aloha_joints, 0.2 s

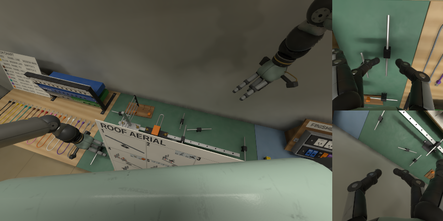R joints 133 66 -133 105 -83 15 15, 470 -436 414, 0 0 -100, -32 95 0, 26, tips 0 -23 145, 23 102 129, 0 21 146, -23 102 129. L joints 64 73 -110 102 -46 -12 2, 357 420 84, -1 -6 -100, 38 92 -6, 36, tips 0 28 145, 23 -100 132, 0 -26 147, -23 -102 129. Torso joints 936. Base. Camera 123 -5 847, 52 -4 -85, -7 -100 0
[1.123, 1.266, -1.916, 1.772, -0.806, -0.207, 0.032, 0.29, 0.000, 0.028, 0.145, 0.023, -0.100, 0.132, 0.000, -0.026, 0.147, -0.023, -0.102, 0.129, 2.327, 1.148, -2.323, 1.839, -1.453, 0.266, 0.266, 0.21, 0.000, -0.023, 0.145, 0.023, 0.102, 0.129, 0.000, 0.021, 0.146, -0.023, 0.102, 0.129, 0.936, 0.000, 0.000, 0.000]

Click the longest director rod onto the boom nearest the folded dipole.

[1.107, 1.245, -1.907, 1.761, -0.816, -0.212, 0.121, 0.28, 0.000, 0.027, 0.145, 0.023, -0.103, 0.128, 0.000, -0.026, 0.147, -0.023, -0.102, 0.129, 2.328, 1.148, -2.323, 1.840, -1.454, 0.266, 0.267, 0.21, 0.000, -0.022, 0.145, 0.023, 0.102, 0.129, 0.000, 0.021, 0.146, -0.023, 0.102, 0.130, 0.936, 0.000, 0.000, 0.000]
